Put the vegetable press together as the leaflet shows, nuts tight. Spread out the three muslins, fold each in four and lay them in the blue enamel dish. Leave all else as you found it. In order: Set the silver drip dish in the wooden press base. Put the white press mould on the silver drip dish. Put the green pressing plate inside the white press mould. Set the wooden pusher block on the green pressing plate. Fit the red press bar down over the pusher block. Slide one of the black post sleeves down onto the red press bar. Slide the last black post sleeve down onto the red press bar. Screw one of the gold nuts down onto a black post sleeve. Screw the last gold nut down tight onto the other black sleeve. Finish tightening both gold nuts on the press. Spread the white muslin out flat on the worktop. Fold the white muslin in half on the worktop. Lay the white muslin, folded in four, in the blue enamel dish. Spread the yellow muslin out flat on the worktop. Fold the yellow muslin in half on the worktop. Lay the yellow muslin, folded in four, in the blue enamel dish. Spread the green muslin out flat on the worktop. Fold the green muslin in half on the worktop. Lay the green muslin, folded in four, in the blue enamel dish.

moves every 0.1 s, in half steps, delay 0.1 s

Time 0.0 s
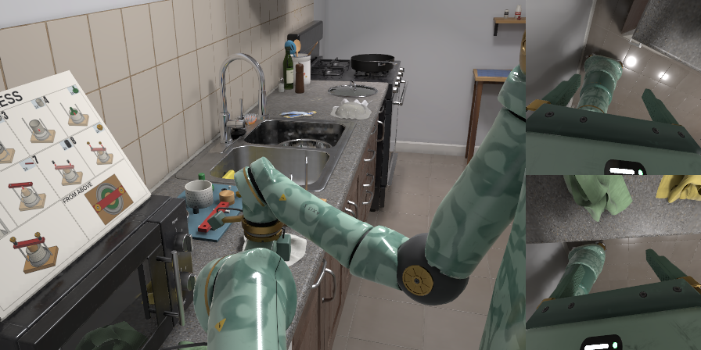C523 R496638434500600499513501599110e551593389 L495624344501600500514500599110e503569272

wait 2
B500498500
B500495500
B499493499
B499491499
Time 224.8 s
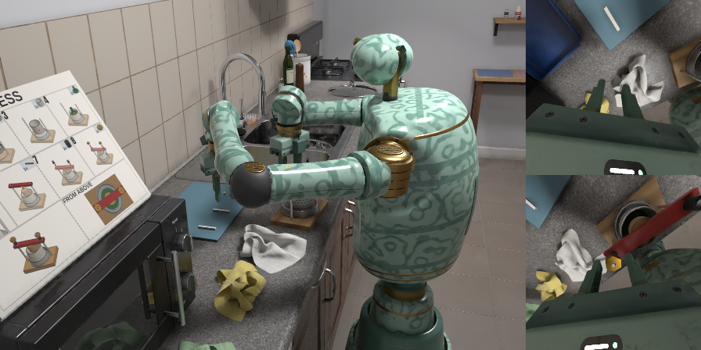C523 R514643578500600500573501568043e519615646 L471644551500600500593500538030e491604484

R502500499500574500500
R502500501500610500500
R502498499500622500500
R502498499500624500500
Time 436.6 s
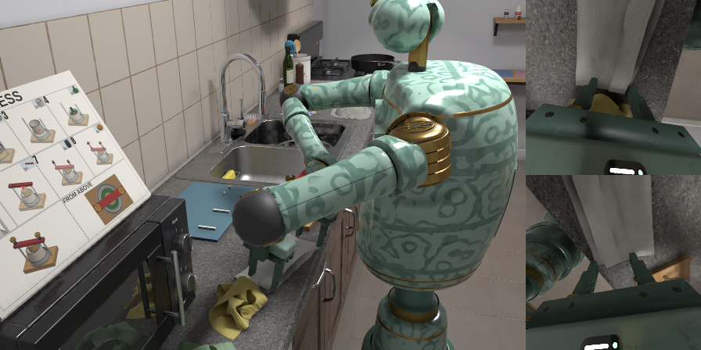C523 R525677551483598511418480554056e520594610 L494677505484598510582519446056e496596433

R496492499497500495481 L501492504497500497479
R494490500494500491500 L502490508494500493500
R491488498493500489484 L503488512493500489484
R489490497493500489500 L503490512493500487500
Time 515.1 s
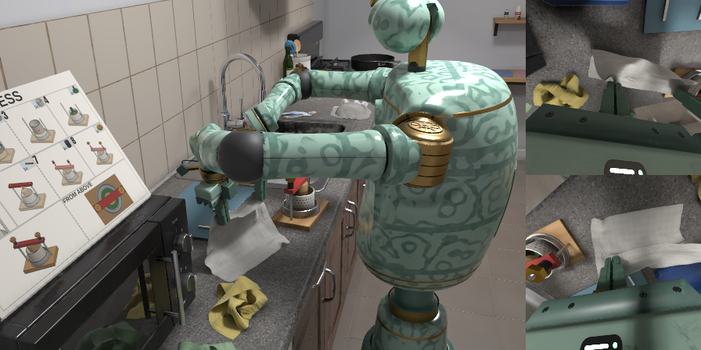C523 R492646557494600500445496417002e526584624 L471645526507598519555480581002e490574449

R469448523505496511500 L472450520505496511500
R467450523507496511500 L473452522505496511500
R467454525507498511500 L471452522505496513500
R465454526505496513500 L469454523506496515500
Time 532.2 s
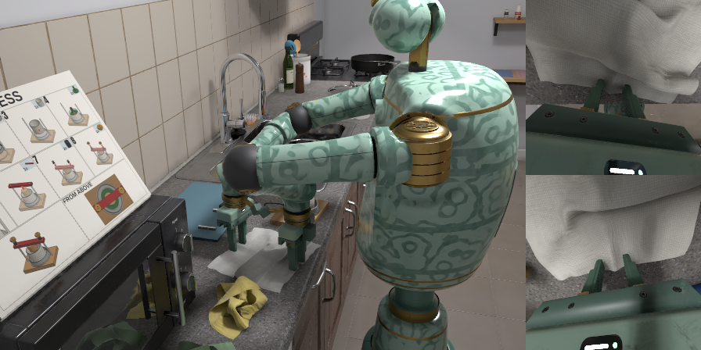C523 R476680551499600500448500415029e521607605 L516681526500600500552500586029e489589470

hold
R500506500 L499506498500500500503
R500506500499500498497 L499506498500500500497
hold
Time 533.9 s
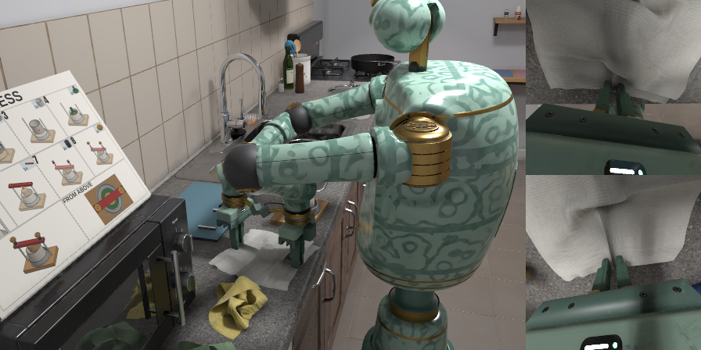C523 R476680551499600500447499415012e521607605 L516681526500600500552500586012e489589470

R502506501
R502506501500500500497 L500506500500500500497
hold
R500508500
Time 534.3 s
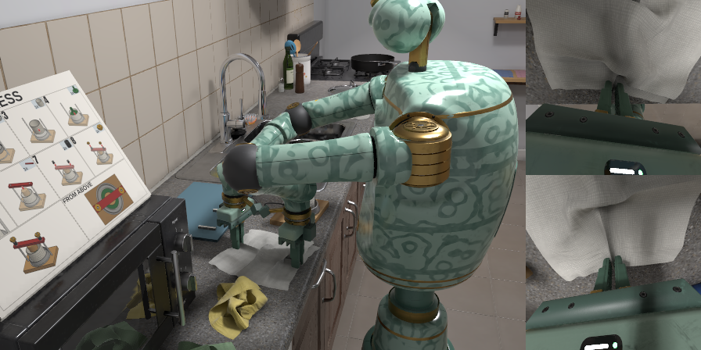C523 R476680551499600500447499415008e522607605 L516681526500600500552500586008e489589470

hold
R500506500499500498497 L499506498500500500497
hold
R500508500500500500505 L500506500500500500505
hold
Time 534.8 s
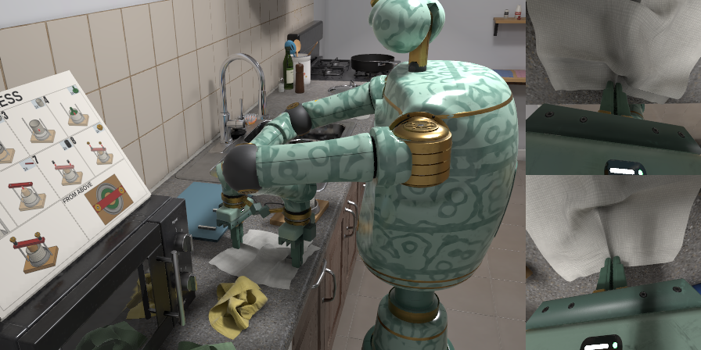C523 R476680551500600500447500415003e521607605 L516681526500600501552499586002e489589470

R501506502500500500495 L499506498498500501495
hold
hold
R502508501
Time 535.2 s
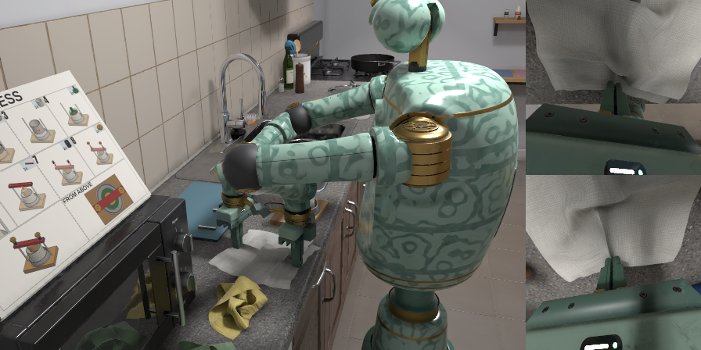C523 R476680551499600500448499415002e522607605 L516681526500600500552500586002e489589470

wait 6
R497498503 L498496499500498500500
R492486502501498498500 L498482499
R484468502 L497466497
R484456500 L497454495
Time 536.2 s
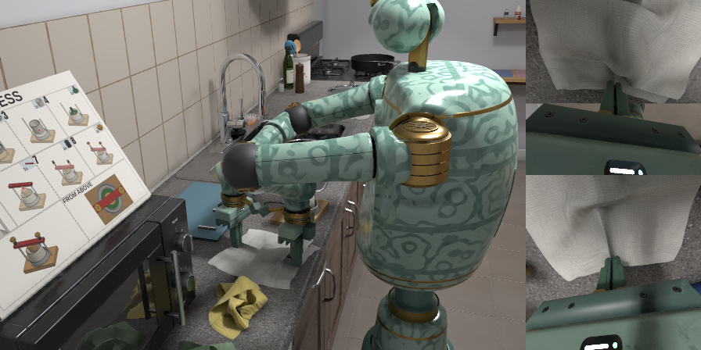C523 R475679551500600500448500415002e521606605 L516679526500600500551500586002e489588470

R481452499502498501500 L494450491500498500500
R480450495503498503500 L493450489
R479454489503498505500 L490454486
R478454485503498505500 L489454482500498500500
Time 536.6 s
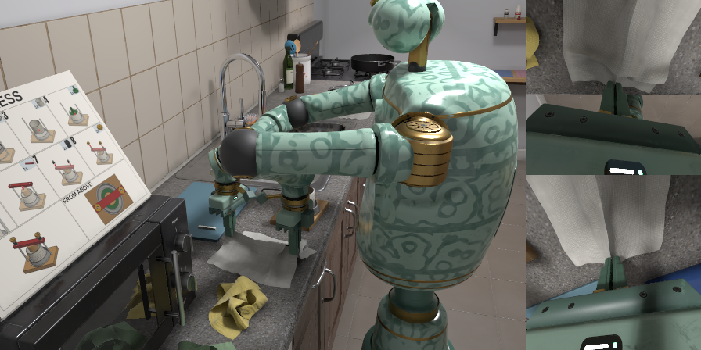C523 R471670551499600501449501414002e519601604 L514669525500600500550500586002e489580466

R478456481504498507500 L489456480
R480458478504498507500 L486460477
R477462475504498509500 L485464473
R474466472504500509500 L482466470498498501500
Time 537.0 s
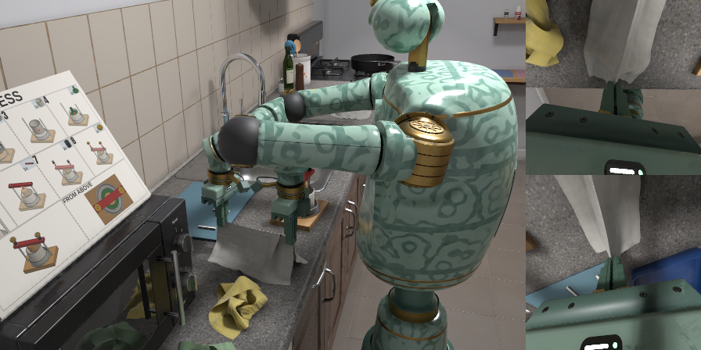C523 R466660547494600504450501413002e517595600 L512660520500600501550499587002e489572460

R473468468504500509500 L479468466
R475472467504500509500 L478474464
R480480470504500507500 L484482469
R486488479503500505500 L488488478
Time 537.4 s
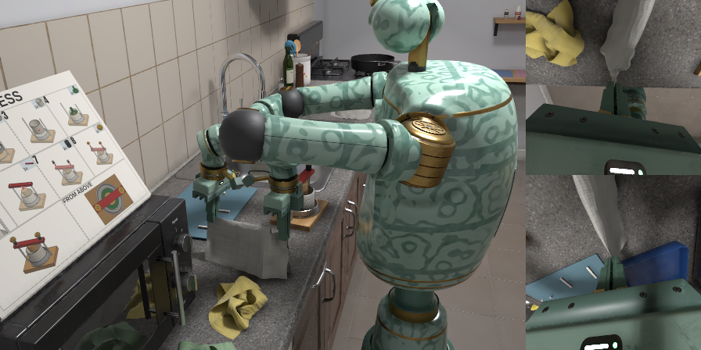C523 R461653541488599507450500413002e515591592 L507653514500600500549500587002e491567450

R493494489 L493494489
R497496497501500502500
R500498500 L500498500
hold
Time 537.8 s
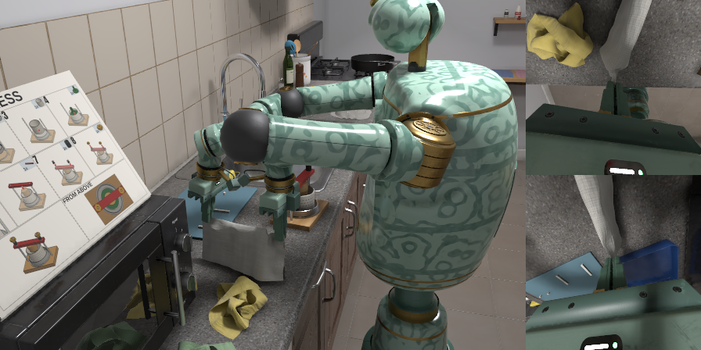C523 R459652537486599509450501413002e514591588 L505652511500600500549500587002e492566447

hold
hold
hold
hold
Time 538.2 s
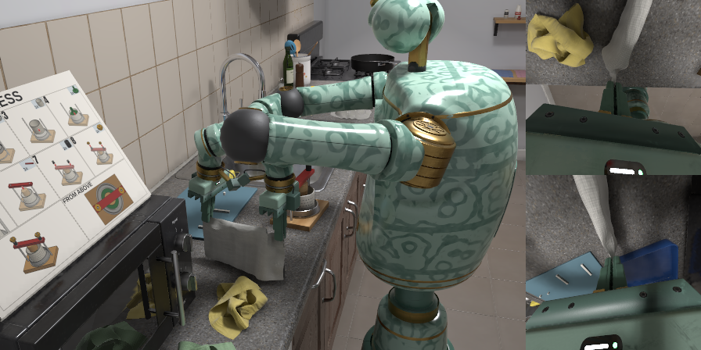C523 R459652537485599509450501413002e514591588 L505652510500600500549500587002e492566447

hold
hold
hold
hold
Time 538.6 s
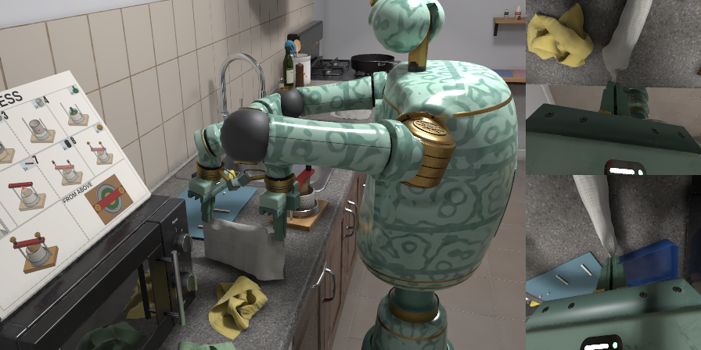C523 R459652537485599509450501413002e514591588 L505652511500600500549500587002e492566447

hold
hold
hold
hold
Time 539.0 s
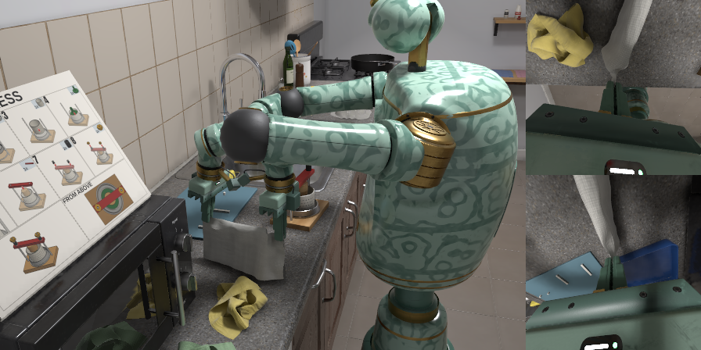C523 R459652537485599509450501413002e514591588 L505652511500600500549500587002e492566447

hold
hold
hold
hold
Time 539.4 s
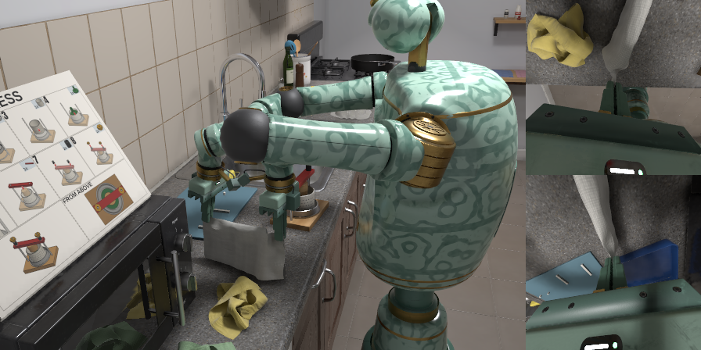C523 R459652537485599509450501413002e514591588 L505652511500600500549500587002e492566447

R502500501 L502500501
R504504507498500501500 L506504507
R506510515494498500500 L509510512496502501500
R510516522490498501500 L513516519493502504500
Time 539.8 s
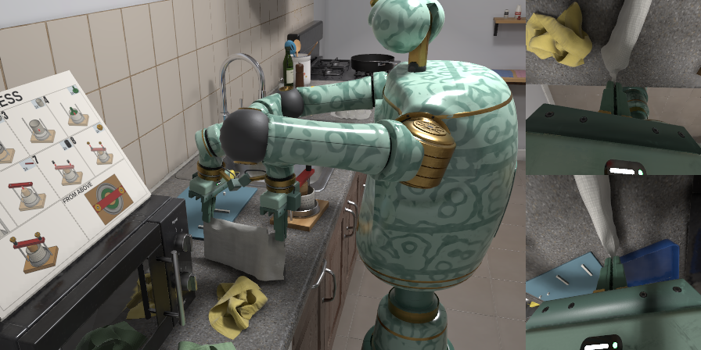C523 R459652538485599508450500413002e514591589 L506652511500600500549500587002e492566447

R513522528489498499500 L517522526493500504500
R514526531489498499500 L518526530493500504500
R514528529491500498500 L518526528495500503500
R513528528491500498500 L515528527495500503500
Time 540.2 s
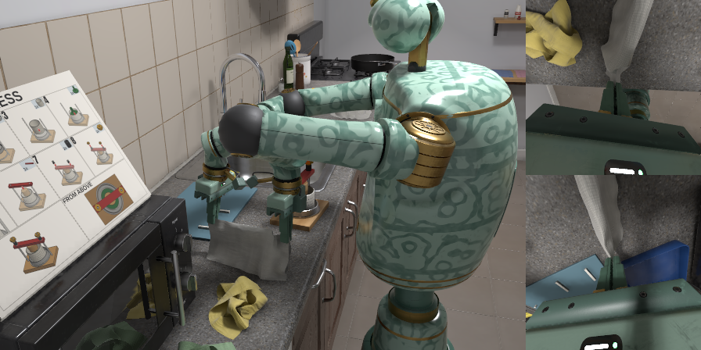C523 R462657544486599500452493413002e516595598 L509657517497600494550507587002e490567459

R513528528491500498500 L515528525495500503500
R515528527492498500500 L515528527495500503500
R515528527492498500500 L513528528495500503500
R513528528493500498500 L515530527
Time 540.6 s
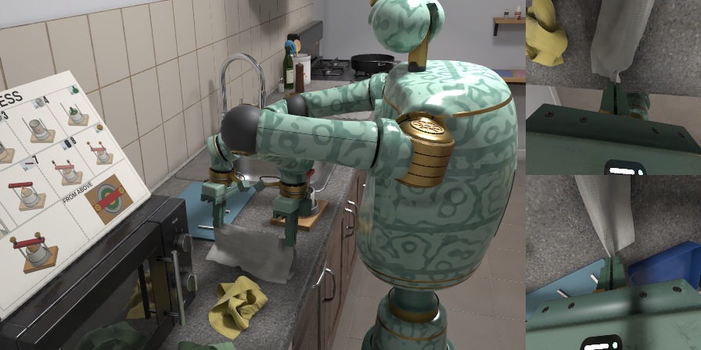C523 R464664550487599494452488413002e520599606 L512664523495599490549512586002e490571470

R513528528497500495500 L515528527
R516530529498500494500 L516528529
R518530530e512508522 L514528531502500501500
R516528531501500496500 L516528531504500499500e504536524
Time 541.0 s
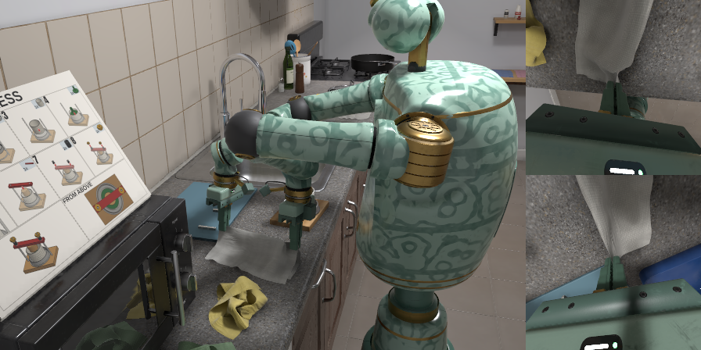C523 R467670556490599491452488413002e523603612 L515670529494599489549513586002e491576479

R516526529500500494500 L516526529
R518528530502500491500 L516528529506500498500
R518526528504500493500 L518526530507500496500
R515520525507500494500 L517520525509500496500
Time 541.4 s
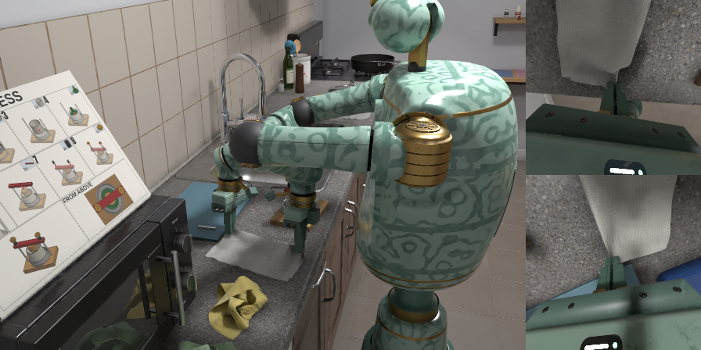C523 R471677564495600493451491413002e526606616 L519677536496600492549509587002e492584486

R511514518505500495500 L511514518
R506508509 L506508509504500499500
hold
hold
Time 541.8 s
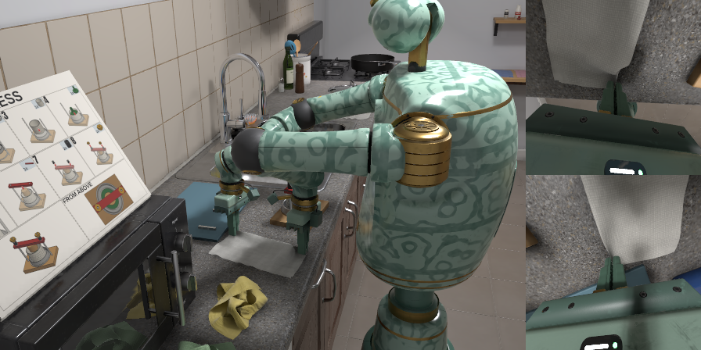C523 R472679566498600495451494413002e526606616 L521679538497600495549505587002e493587486

hold
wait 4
R503498503502502499510 L503500503501500498510
R504498507504502499512 L504500509503500497512
R507498511504500499500 L507500511
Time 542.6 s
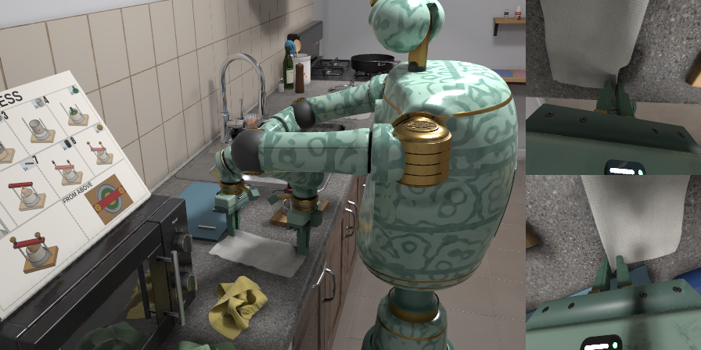C523 R473679566498600496450495413014e526606616 L521679539498600496549504587014e493587486

R507498511504500499506 L507500511502502499506
R507498513503500497500 L507498513504500499500
R507498511503500497506 L507498513503500497506
R507498511504500499500 L507498511503500497500
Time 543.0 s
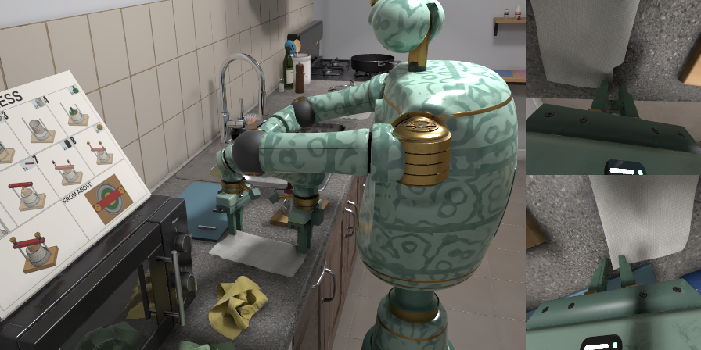C523 R474679569499600499450499413026e527606618 L522679542500600499550501587026e493588487

R507498511504500499500 L506500509
L505500505502500499500
R502500501
R502500499 L500498500
